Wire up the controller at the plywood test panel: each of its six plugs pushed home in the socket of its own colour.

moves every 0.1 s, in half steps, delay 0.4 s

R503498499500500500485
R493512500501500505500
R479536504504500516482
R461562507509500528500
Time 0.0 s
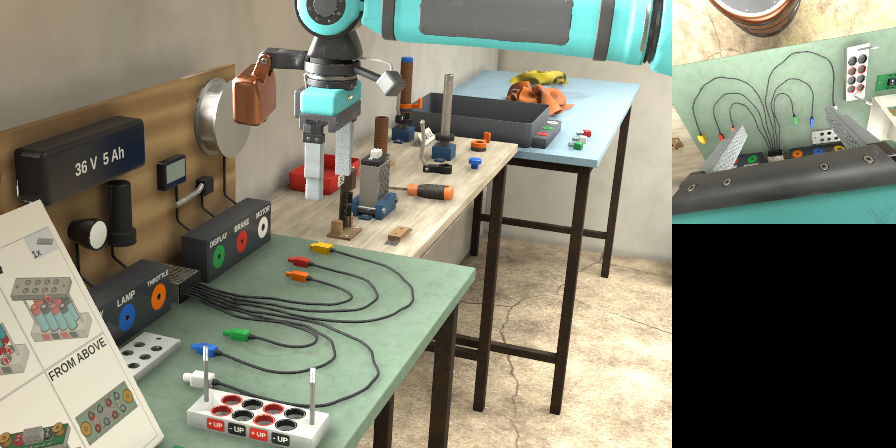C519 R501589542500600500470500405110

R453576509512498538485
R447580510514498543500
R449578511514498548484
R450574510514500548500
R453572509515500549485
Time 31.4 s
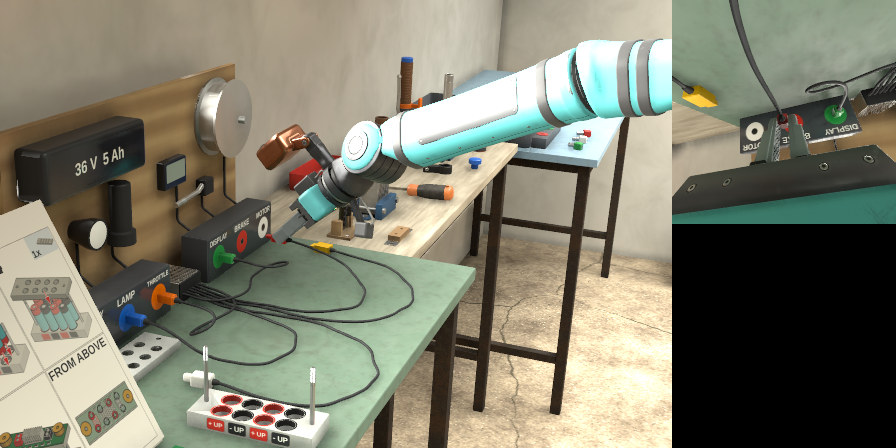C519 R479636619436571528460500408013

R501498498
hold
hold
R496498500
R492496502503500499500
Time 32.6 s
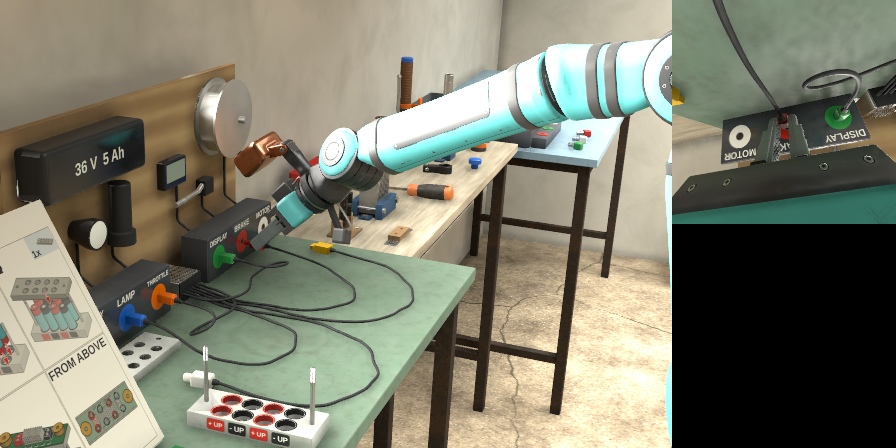C519 R471639621435571527462501407013

R480498507
R480498507
hold
hold
R496498500
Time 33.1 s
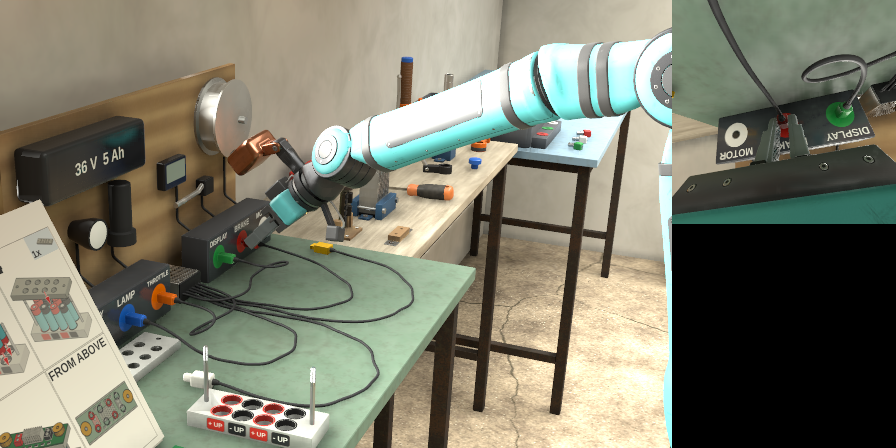C519 R469639621436572527462501407013

R504498498
hold
R505498496
hold
hold
R502498497500500500517
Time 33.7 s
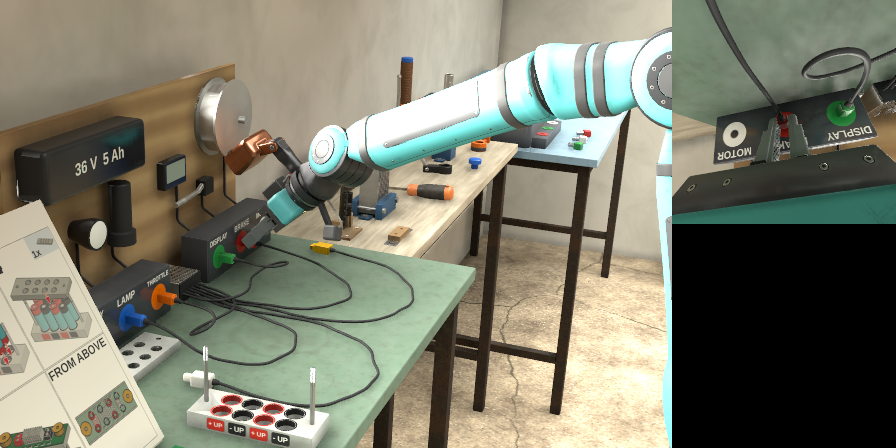C519 R468639622436572527462501407013

hold
hold
hold
R508486498
R518464497
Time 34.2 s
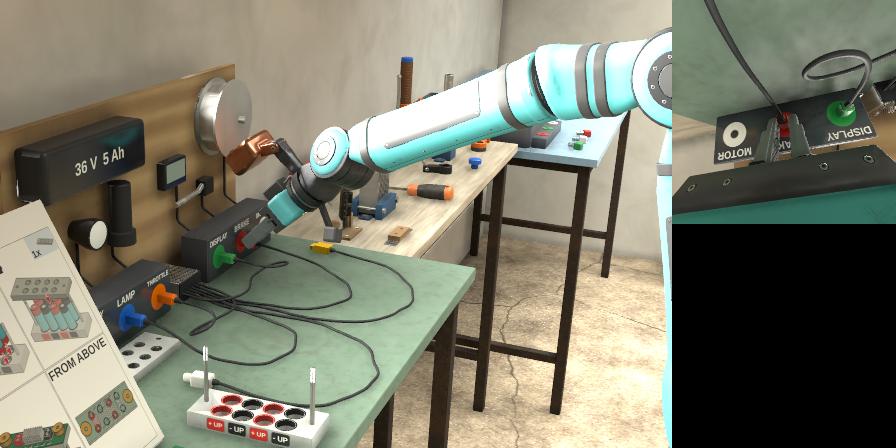C519 R468639622435571527462501407025

R542448504500502500500
R569446518500506500500
R592462536500508500507
R605486551499510502500
R607506555499510502500
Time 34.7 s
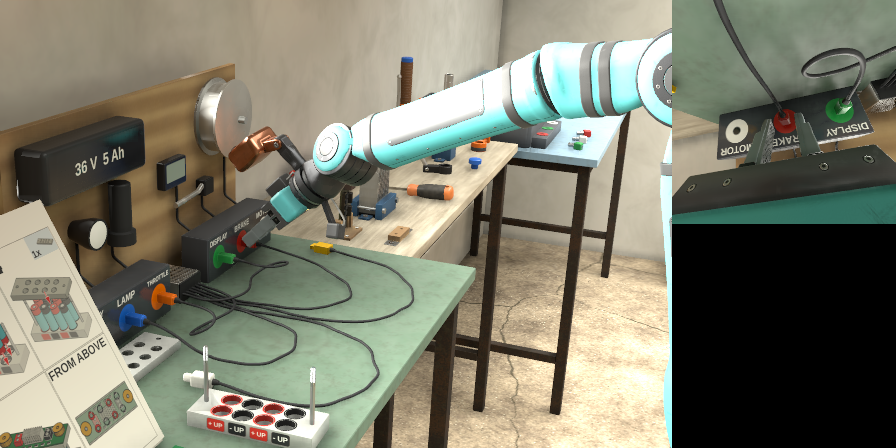C519 R470636622435571527462501407030

R600520550500510500500
R588522541
R567522528501504498500
R545516518
R524508507500502500500
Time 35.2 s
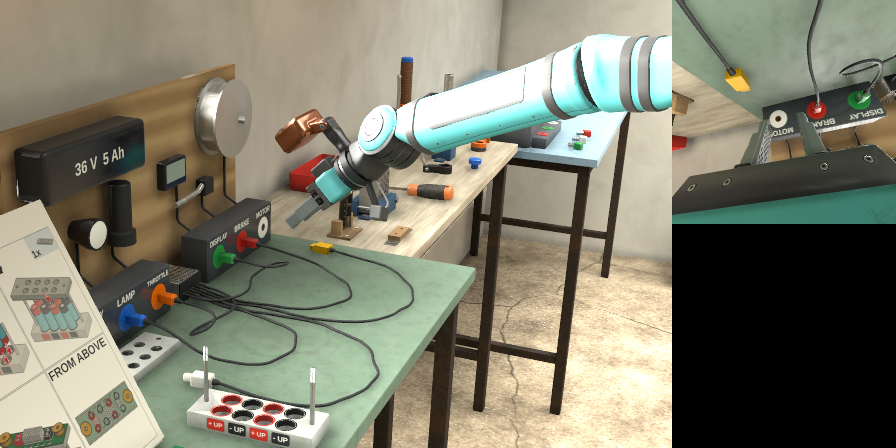C519 R490631630436570530457499410037

hold
hold
R501496498
hold
R500506500
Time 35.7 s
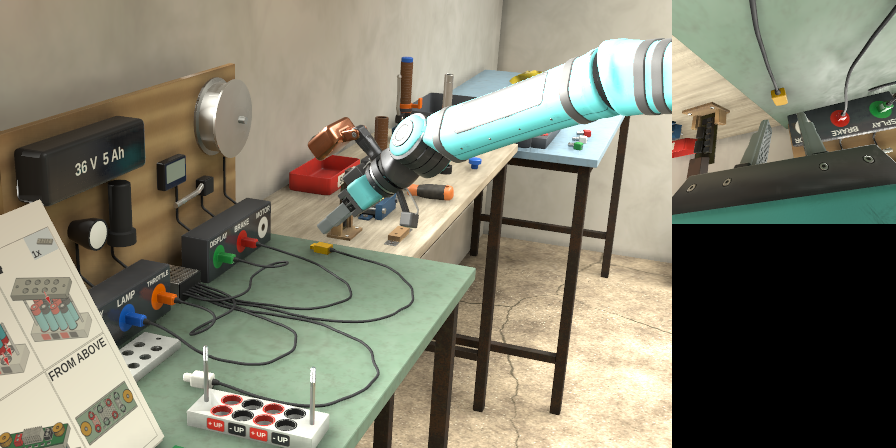C519 R501635636437571532454500411037

R497522501
R495536501
R492542502
R495538501
R495530501
R498520499500500500493
R498510499
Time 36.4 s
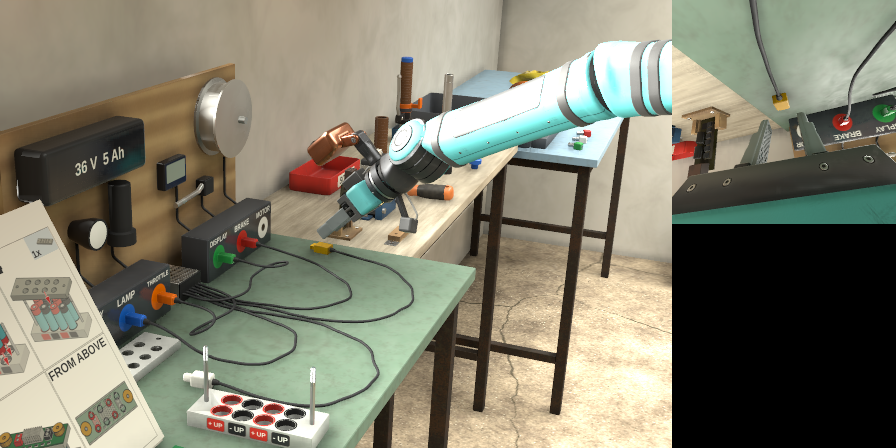C519 R501639636437571532454500411037

R501504498
hold
hold
R501498498502500501470
hold
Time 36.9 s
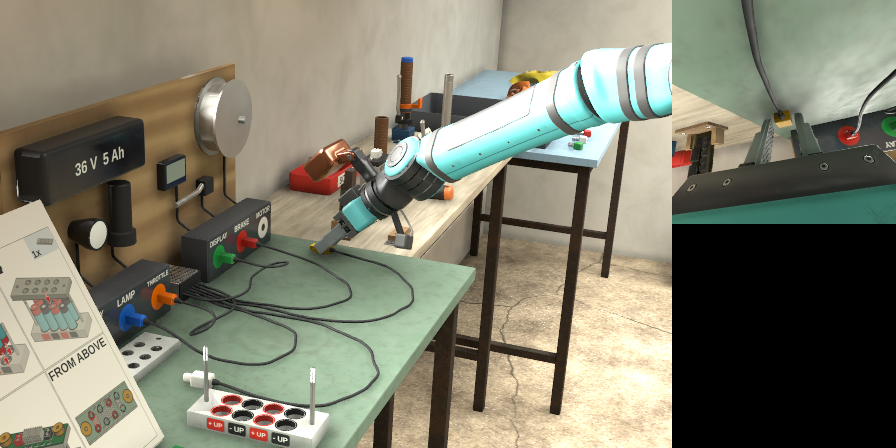C519 R499645637437571532454500411030

hold
hold
hold
hold
R498472492
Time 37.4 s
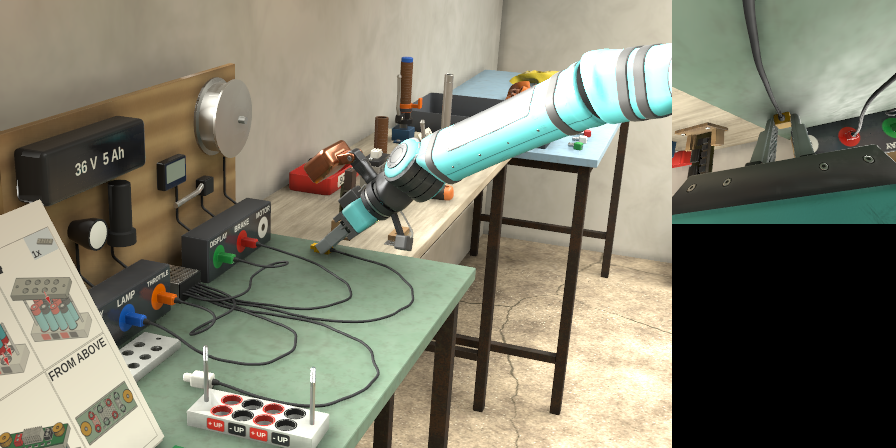C519 R499646637437570533454500411020

R493444484
R484418465500498500500
R472412441
R458428414
R449452395500498500500
R443476385
R441492381500496500500
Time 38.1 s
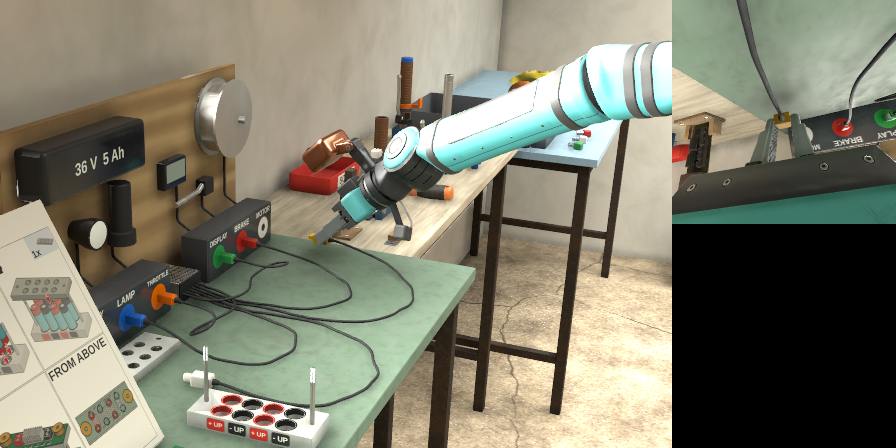C519 R498639635437571532454500411020

R440498378
R440500378499496502500
R440500378499496502500
R440500378
R440500378500496500500
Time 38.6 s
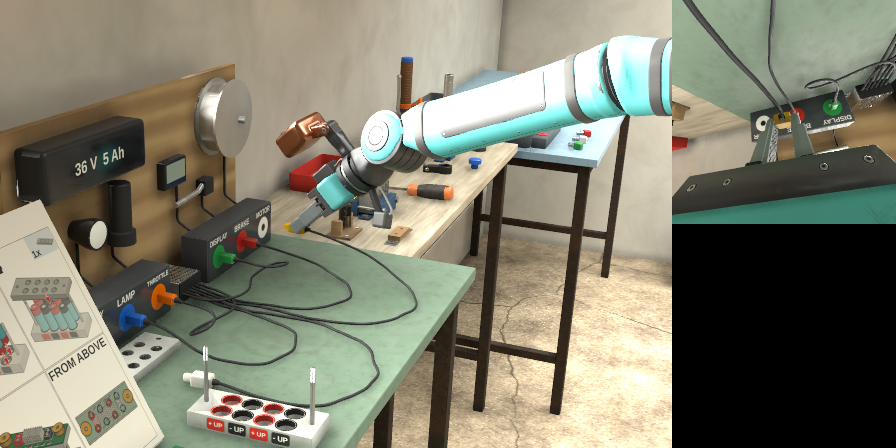C519 R487629614437571532455500411020

R442500379500496500500
R442500379
R442500379499496502500
R440500378499496502500
R440500378
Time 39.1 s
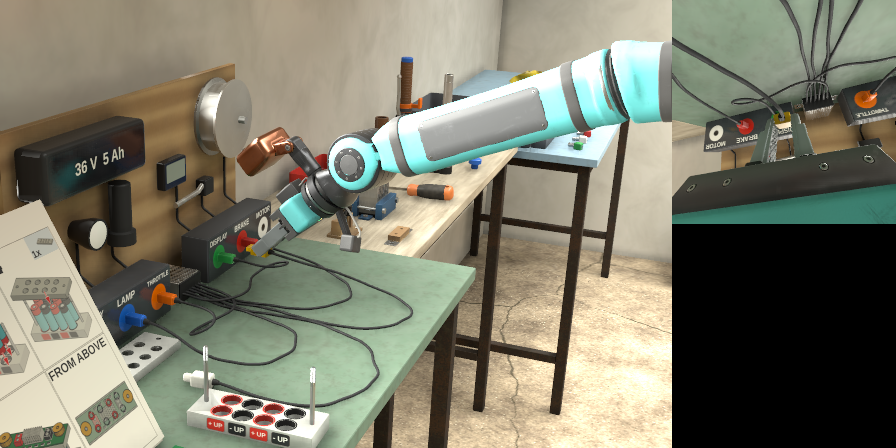C519 R474630588436571531457500410020

R440500378499496502500
R441500381
R442500379500496500500
R441500381
R438504382498496499500
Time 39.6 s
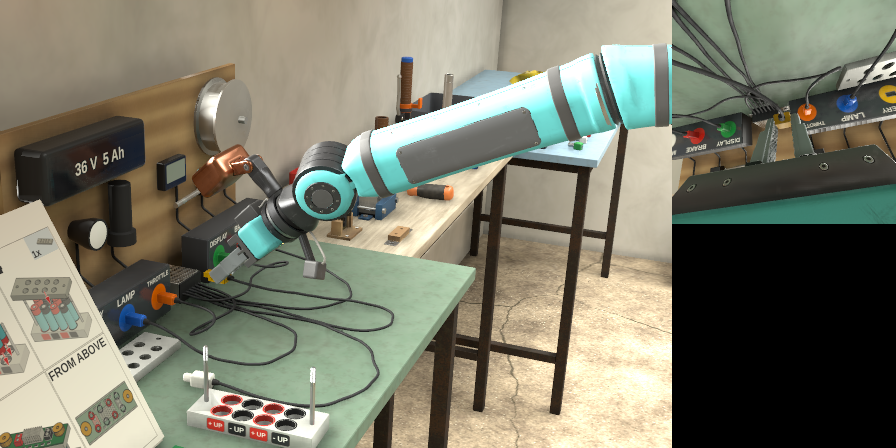C519 R461630562435570529459500409020

R437508388
R432518406
R431528429
R441534462
R456532488
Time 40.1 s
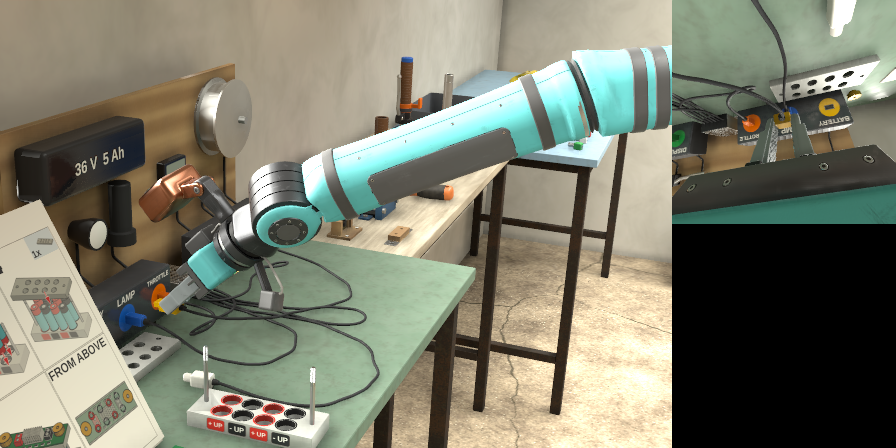C519 R448631536435570528461501408020

R477518503
hold
hold
hold
hold
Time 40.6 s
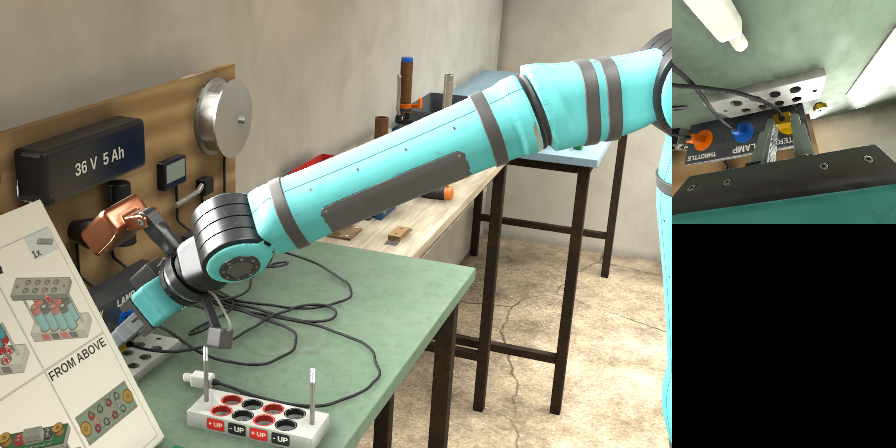C519 R434637522435571527462500408020

hold
hold
R502498504
hold
hold
R503496502
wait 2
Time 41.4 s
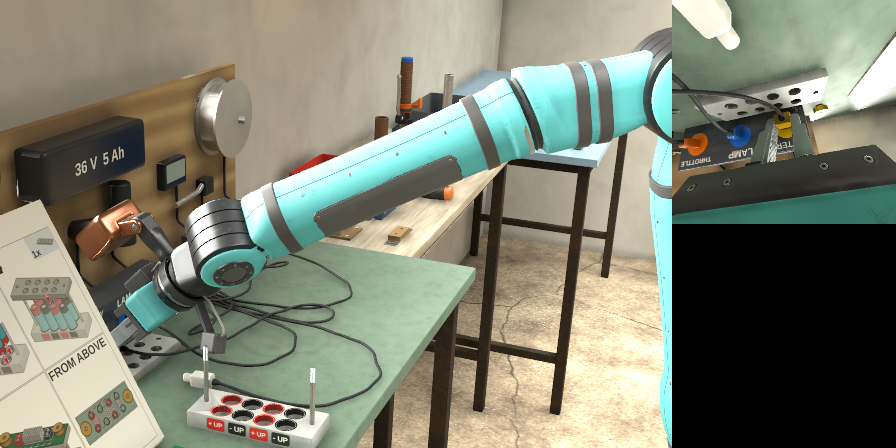C519 R433638523435571527462500407020

R498496503
R492496505
R490498506
R490498506501500503500
R490498506
R489496507
R487496506500500500500
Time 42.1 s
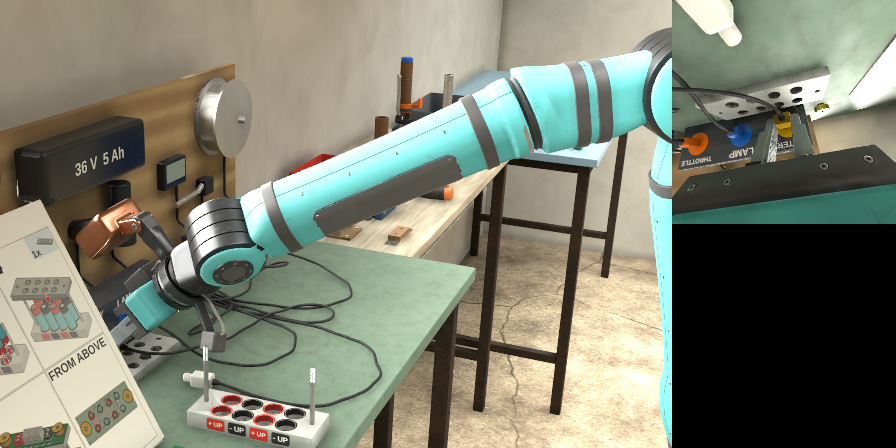C519 R432638523435571527462500407020

R483496509
R480496509
R482496510
R486496508
hold
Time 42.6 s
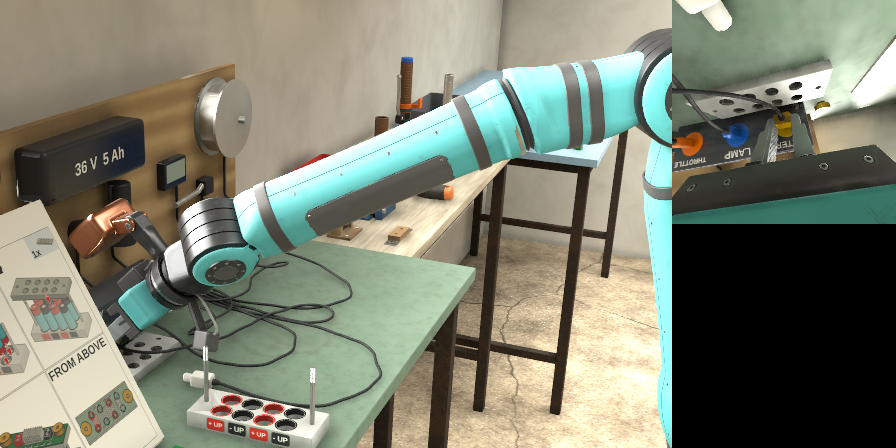C519 R430638524434571527462500407020

hold
R498496503
R504496500
R507496500
hold
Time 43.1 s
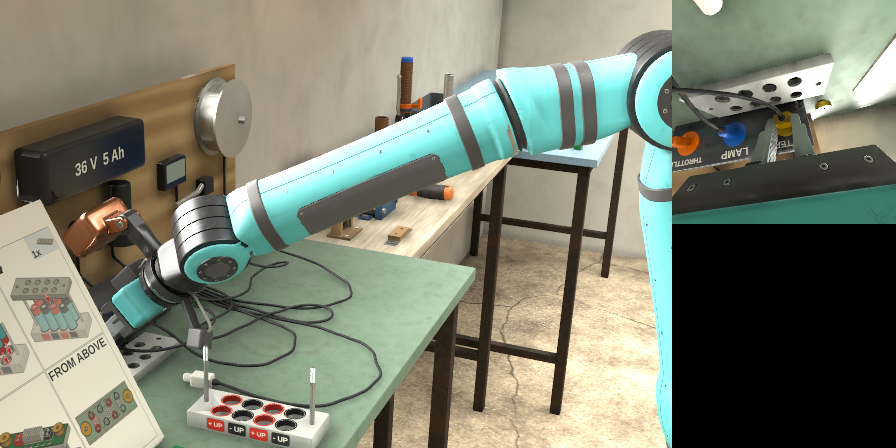C519 R428638525435571527462500408020

hold
R506496501500500500517
hold
hold
hold
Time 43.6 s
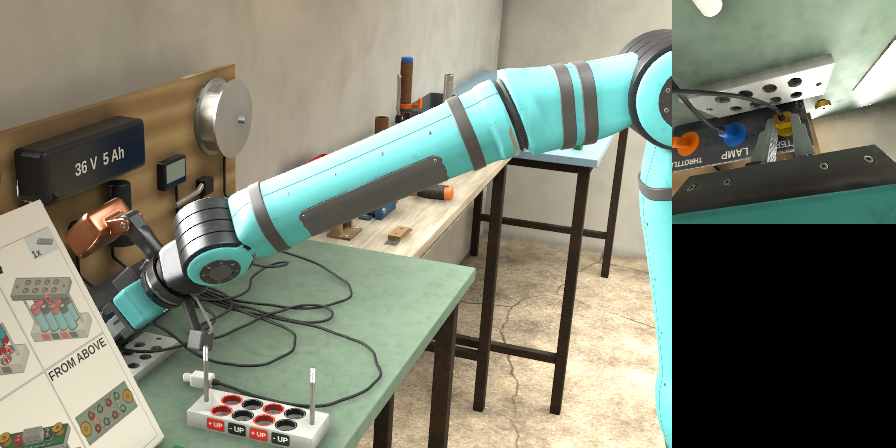C519 R428639525434570527462500407020

R503494499
R514476497
R528456491
R560446482500496500500
R588454473500492500496
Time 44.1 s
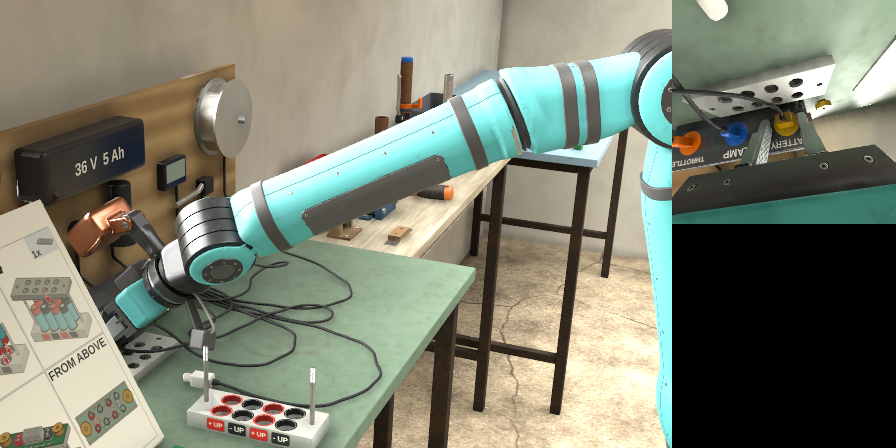C519 R429638525434570527462500407037

R612474469500490500500
R620496467500488500500
R614514468498490499500
R603524471498490499500
R583524477
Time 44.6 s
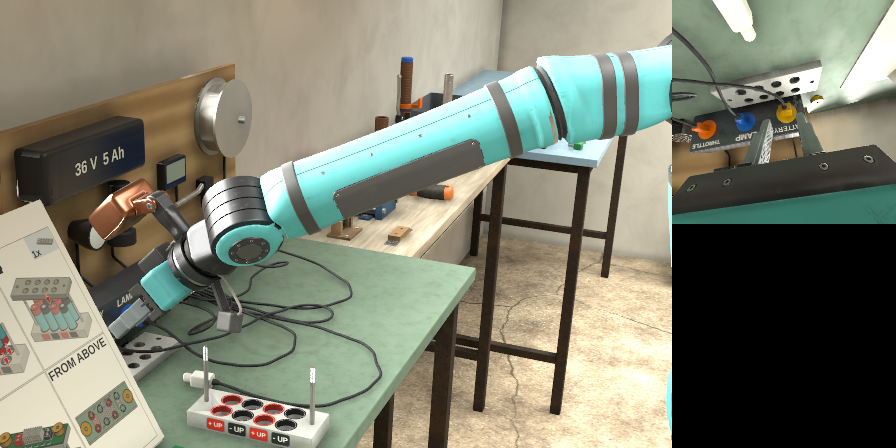C519 R439631521433570525465500406033

R561520483
R536512491501498498500
hold
R507500500
hold
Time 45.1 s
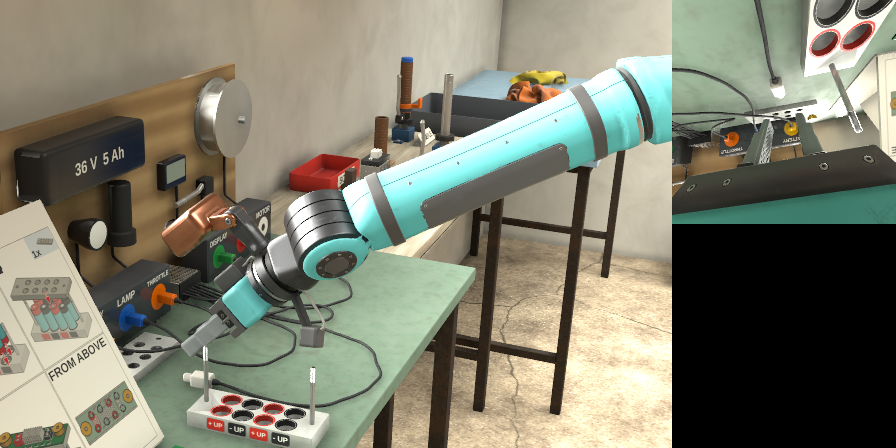C519 R461634515432570520471500404033

R503496499
hold
hold
hold
R501498498
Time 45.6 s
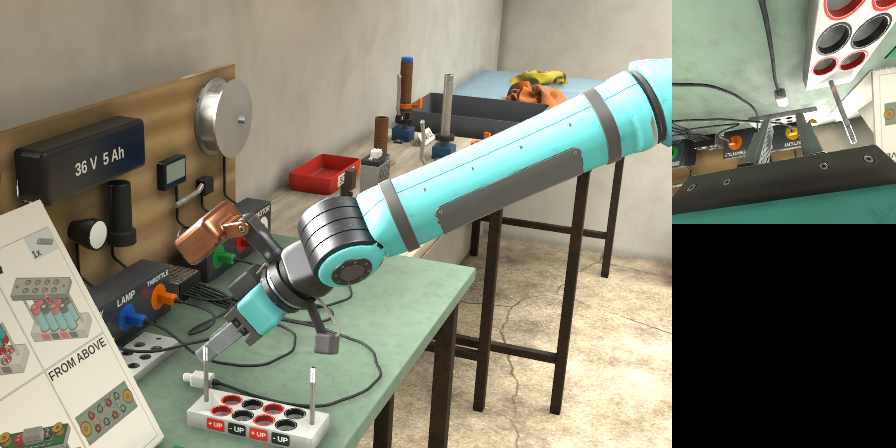C519 R465635514432571520472500404033

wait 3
R499514502499498502500
R496530502
R493544503500496500500
R493542503
R495536504
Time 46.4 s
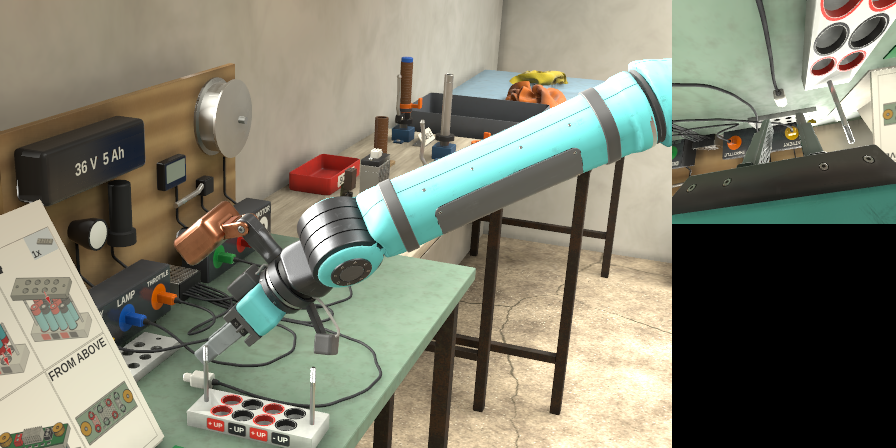C519 R464635514432571520472500404033

R496526502500500500493
R499516502
hold
R502502501
hold
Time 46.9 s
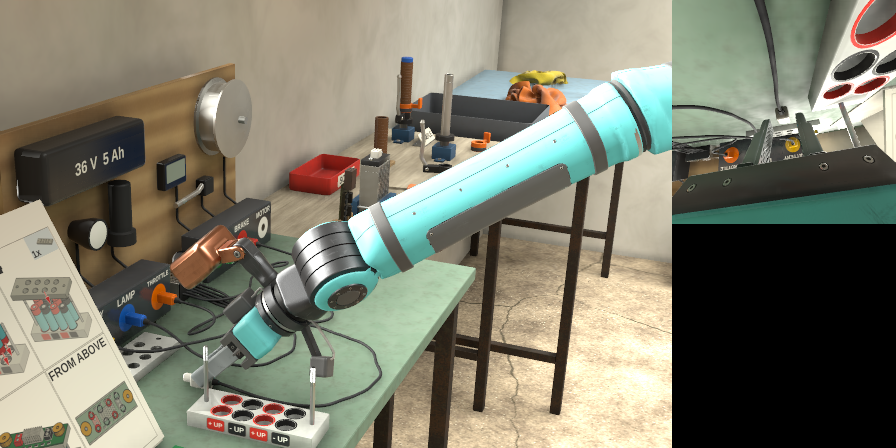C519 R463644514432571519474500404033

R502498501500500500474
hold
hold
hold
hold
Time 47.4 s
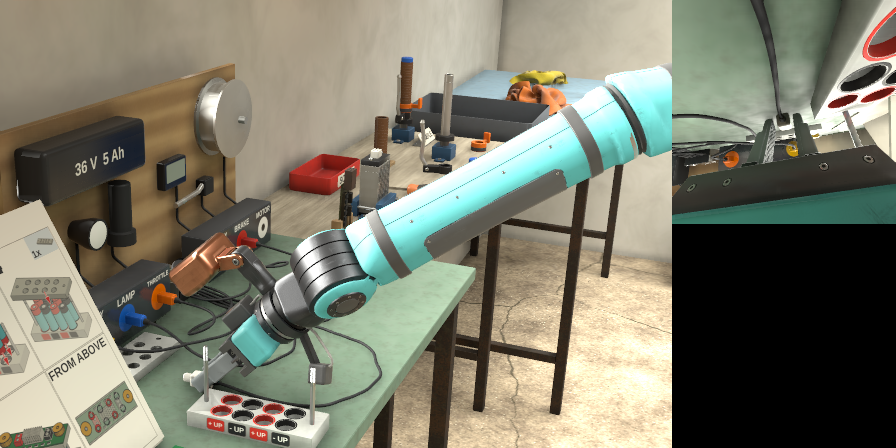C519 R462646515432571519473500404017

hold
R503470507
R504442516
R510418541
R518414571499502502500
R524434600499504502500
R531458621
R533482632500504500500
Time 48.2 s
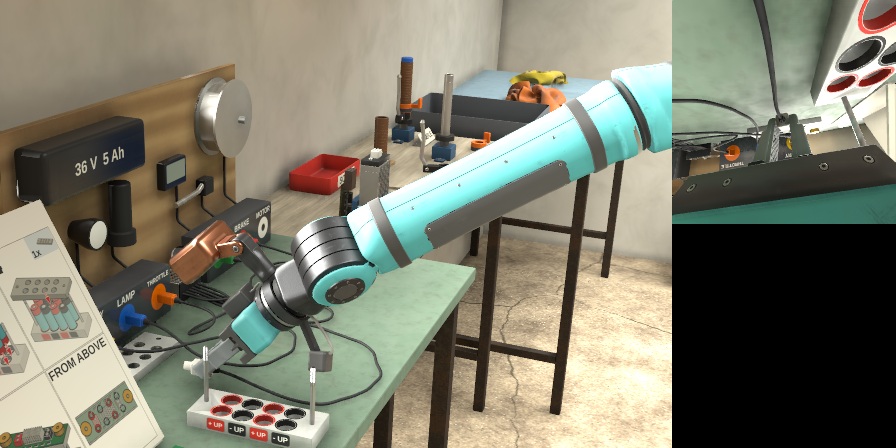C519 R463640516432571519473500404016

R535492637500504500500
R535498637503506499500
R535500637503506499500
R535502637
R535502637500506500500
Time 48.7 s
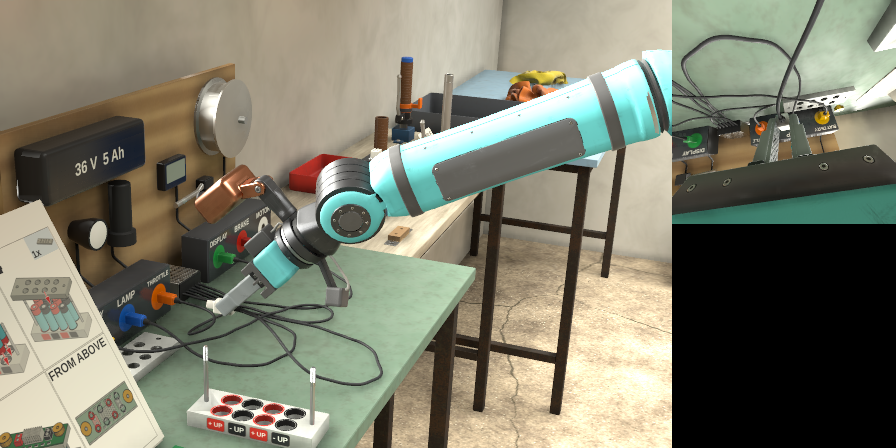C519 R468630539432571519472499404016

R535500637
R536500635502506501500
R536500635
R535502637503506499500
R533502636
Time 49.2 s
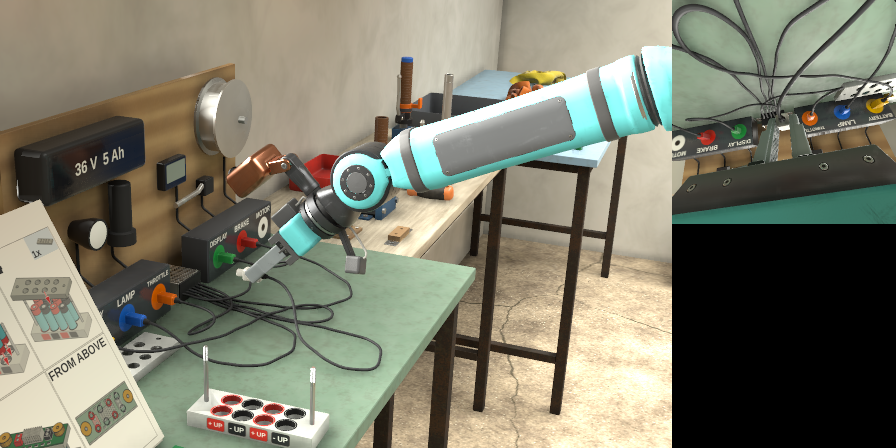C519 R475630568433571522469499405016

R533502636501506498500
R534502634
R534502634500504500500
R529506636500504500500
R518510634
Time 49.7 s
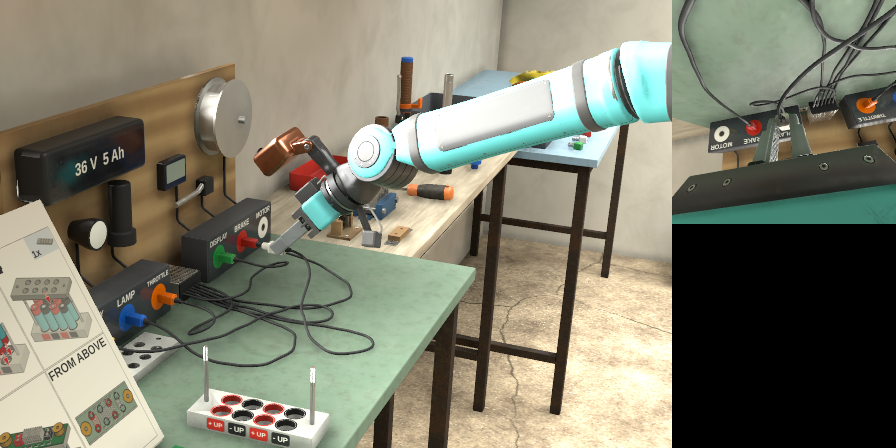C519 R482631598434571524466500406016

R495522618502504501500
R474530599
R461532565
R461526538
R476514513
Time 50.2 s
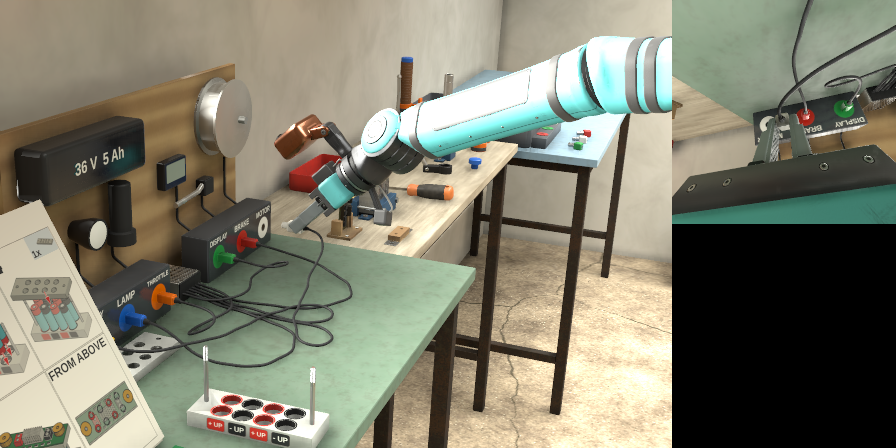C519 R488633627434571525463499407016

R489504503
hold
hold
hold
hold
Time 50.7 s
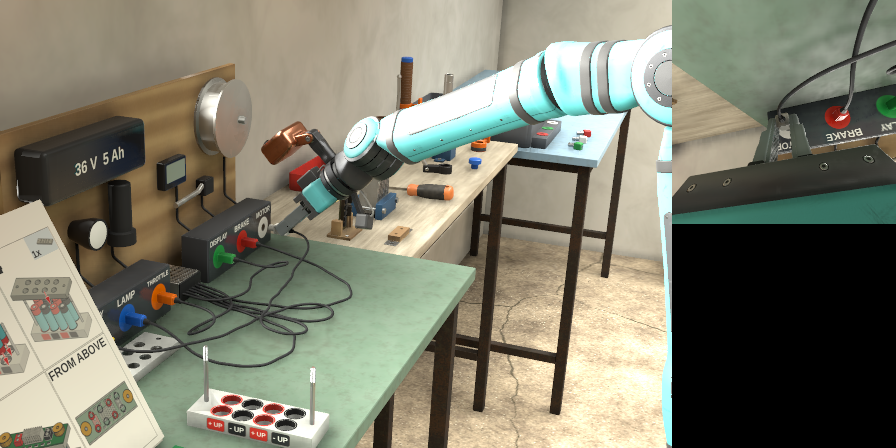C519 R481639639434571527462500407016

hold
R500496496
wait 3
R498498499
R493498500499500497500
R490498501
R489498503
R489498503
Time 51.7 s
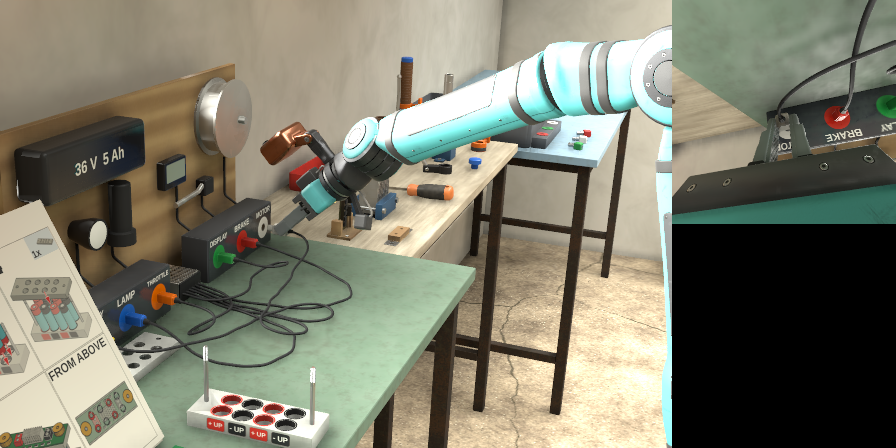C519 R481639639434570527462500407016

R489496503
R484496504
R483496506
R480498507
R480498507
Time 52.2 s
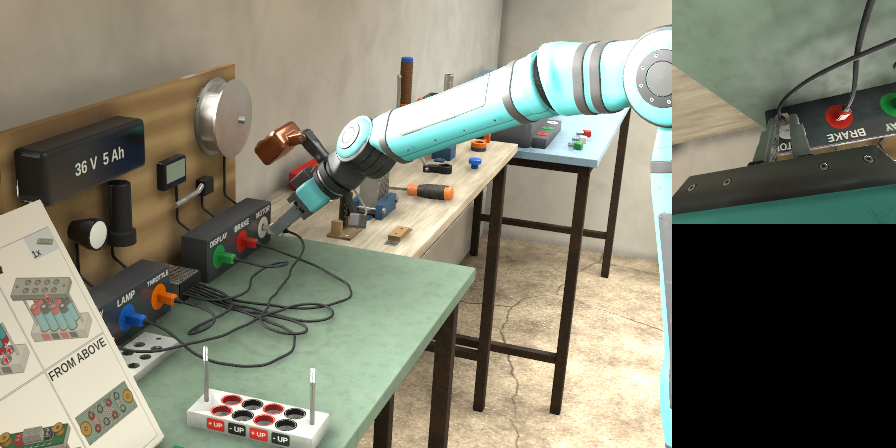C519 R478639639435571526462500407016

R480498507
hold
hold
R497498501502500504500
R504498498
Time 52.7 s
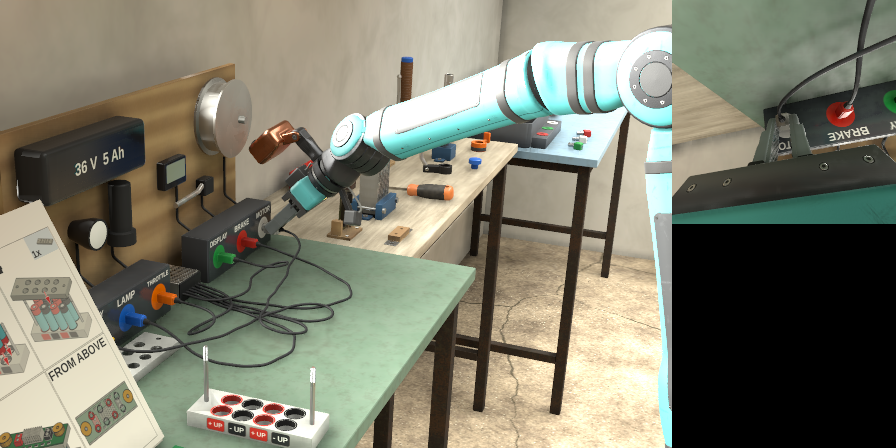C519 R476639640436573526462500407016

R505498496
R505496496
hold
hold
R505496496500500500517
hold
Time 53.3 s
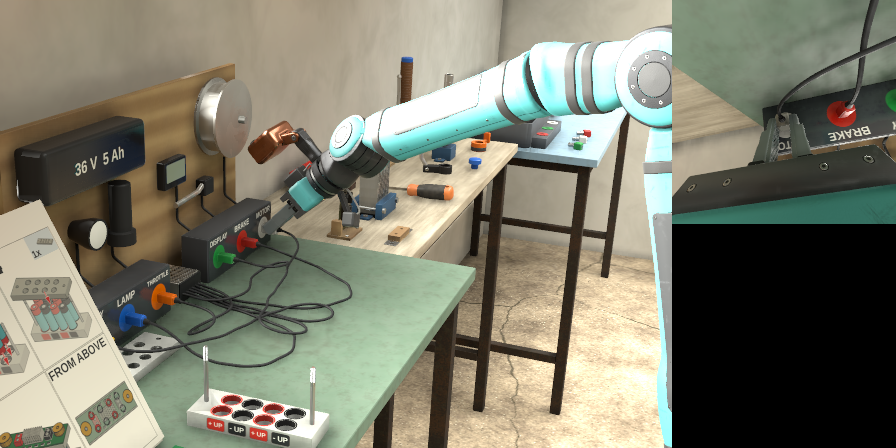C519 R476639640435571527462500407016

hold
hold
R505484496
R513462489
R528432477
R541410459
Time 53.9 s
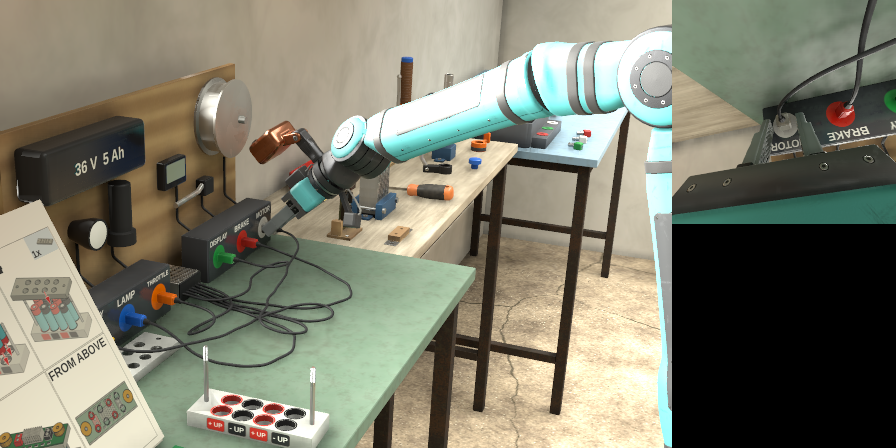C519 R476639640435571527462500408033

R547402444500500500522
R548408435
R543424439500500500540
R535440449500500500522
R525460466
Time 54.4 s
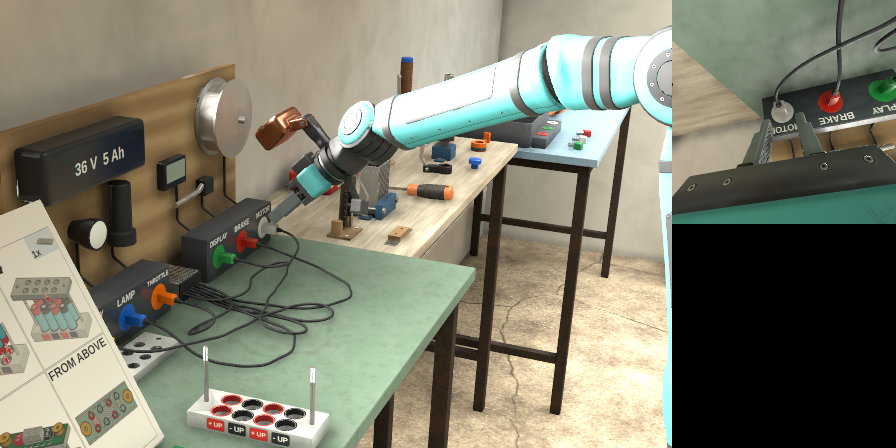C519 R480630637435571527462500408033

R513478482
hold
hold
hold
R502496497
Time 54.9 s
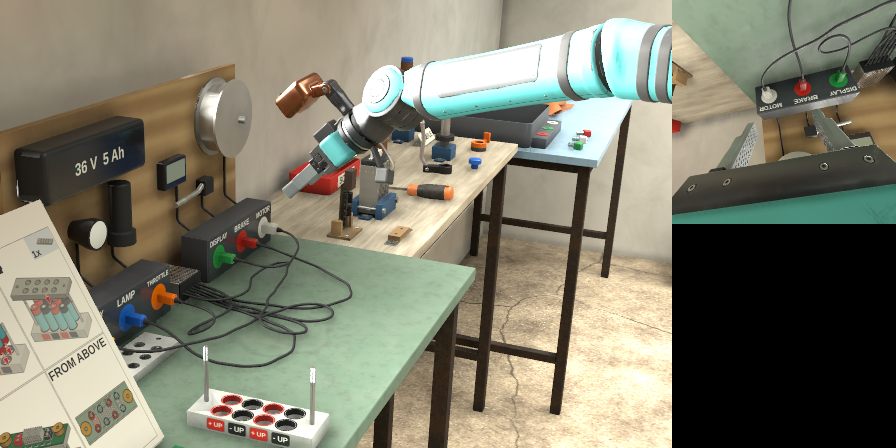C519 R488615626435571527462500408076

hold
hold
hold
hold
hold
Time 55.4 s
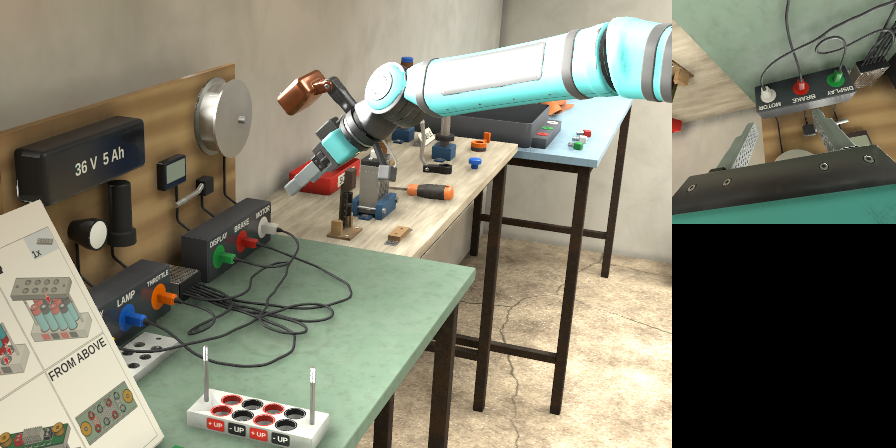C519 R489614625435571527462500408076

hold
hold
hold
hold
hold
